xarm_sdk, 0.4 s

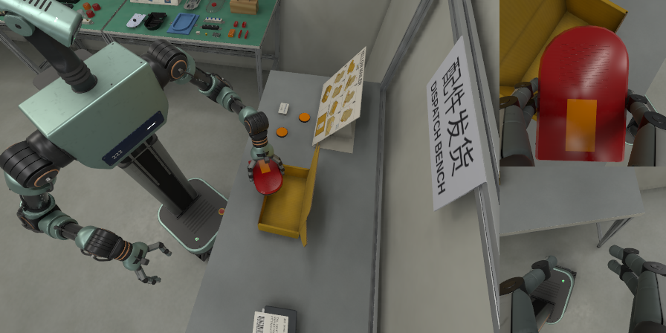R 369 -249 139, 47 17 -87, 34 -94 0, 72, tips 0 -45 145, 12 44 147, -12 44 147. L 436 269 138, 37 -26 -89, -58 -81 -1, 111, tips 0 65 146, 12 -64 147, -12 -62 147. Base. Camera 748 -77 1076, -37 31 -88, 76 65 -9
right.set_servo_cartesian([369.0, -248.5, 139.3, 180.0, -30.0, 19.7])
right.set_gripper_position(488)
right.move_thumb(0.0, -45.3, 145.2)
right.move_index(11.5, 44.5, 146.7)
right.move_middle(-11.5, 44.1, 146.8)
left.set_servo_cartesian([436.2, 268.5, 138.3, -179.4, -26.9, -35.8])
left.set_gripper_position(746)
left.move_thumb(0.0, 64.8, 145.9)
left.move_index(11.5, -63.6, 147.0)
left.move_middle(-11.5, -62.4, 146.7)
base.move(0.0, 0.0, 0.0)

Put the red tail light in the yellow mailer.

right.set_servo_cartesian([369.1, -248.9, 139.0, 180.1, -30.1, 19.7])
right.set_gripper_position(489)
right.move_thumb(0.0, -45.0, 145.2)
right.move_index(11.5, 44.5, 147.0)
right.move_middle(-11.5, 44.0, 146.9)
left.set_servo_cartesian([514.1, 279.1, 129.8, -179.6, -22.4, -60.1])
left.set_gripper_position(645)
left.move_thumb(0.0, 48.4, 148.0)
left.move_index(11.5, -50.1, 148.9)
left.move_middle(-11.5, -48.8, 148.7)
base.move(0.1, 0.2, 0.0)
